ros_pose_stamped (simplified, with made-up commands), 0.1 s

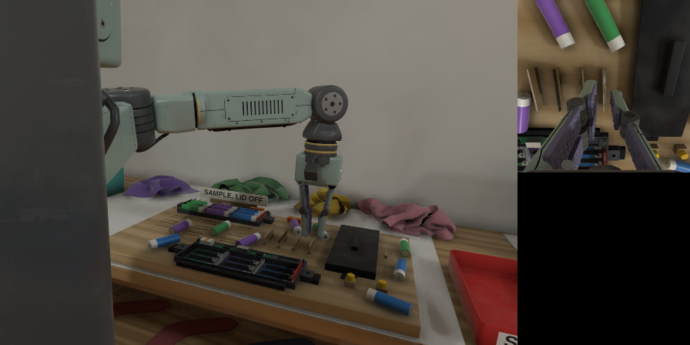R 756 -156 71, 0 0 -100, -9 -100 0, 16. Base. Camera 66 -214 316, 95 25 -20, 26 -96 5
pose: {position: {x: 0.7559, y: -0.1564, z: 0.0712}, orientation: {x: -0.999, y: 0.044, z: -0.001, w: 0.000}}
gripper: {position: 0.0160}
base: {forward: 0.0000, left: 0.0000, turn_left: 0.000}

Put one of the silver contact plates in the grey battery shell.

pose: {position: {x: 0.7549, y: -0.1570, z: 0.0617}, orientation: {x: -0.999, y: 0.044, z: -0.001, w: 0.000}}
